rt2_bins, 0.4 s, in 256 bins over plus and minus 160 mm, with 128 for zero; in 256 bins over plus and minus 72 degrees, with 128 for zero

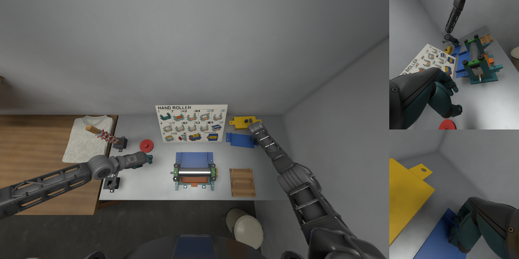R 482 -433 800, -13 15 -98, -5 -99 -14, 0, tips 18 37 106, 19 51 106, 7 44 73, -10 40 65. L 300 268 997, 0 -1 -100, -47 88 -1, 31, tips 16 -24 124, 24 -70 125, 6 -70 125, -10 -40 66. Base. Head 0 69. Camera 216 0 1722, 36 0 -93, 0 -100 0

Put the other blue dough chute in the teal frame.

0 128 129 161 128 128 131 255 129 135 123 130 122 123 128 128 126 128 128 126 128 128 128 128 128 128 173 128 128 128 128 128 128 128 128 128 128 128 128 128 128 128 128 128
